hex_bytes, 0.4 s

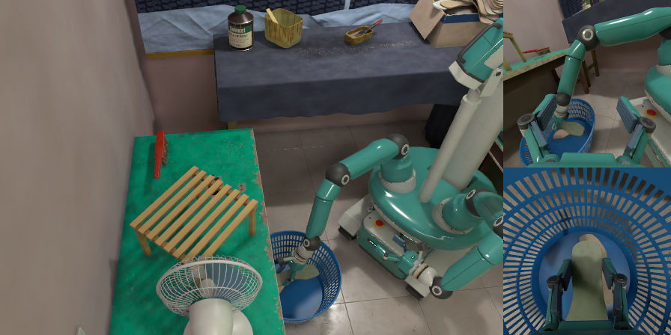R 119 1604 820, -47 86 -22, -42 0 91, 51. L 472 1269 785, -60 7 80, 78 27 56, 96. Camera 1752, -1 74 67, 100 1 0

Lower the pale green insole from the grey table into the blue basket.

7C474F95684582F76883E800800800800800800000
